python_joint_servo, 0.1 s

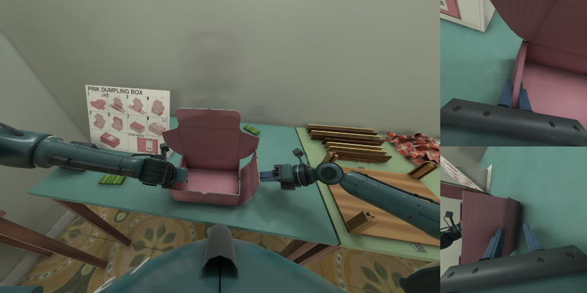R joints 31 63 -52 113 100 -34 14, 435 -145 67, 32 78 -53, 27 -61 -74, 40. L joints 95 42 -125 121 38 -59 95, 462 157 38, 54 -6 -84, -10 -100 0, 9. Torso joints 375. Base. Head 0 42. Camera 113 0 510, 74 0 -67, 0 -100 0
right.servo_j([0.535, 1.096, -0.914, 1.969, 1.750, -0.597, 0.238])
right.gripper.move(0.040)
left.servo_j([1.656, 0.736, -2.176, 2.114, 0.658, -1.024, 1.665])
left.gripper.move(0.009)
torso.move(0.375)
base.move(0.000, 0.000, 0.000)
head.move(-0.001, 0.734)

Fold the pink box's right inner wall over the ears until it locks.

right.servo_j([0.628, 1.028, -0.968, 2.022, 1.503, -0.600, 0.489])
right.gripper.move(0.076)
left.servo_j([1.655, 0.730, -2.175, 2.112, 0.662, -1.029, 1.664])
left.gripper.move(0.000)
head.move(-0.004, 0.734)
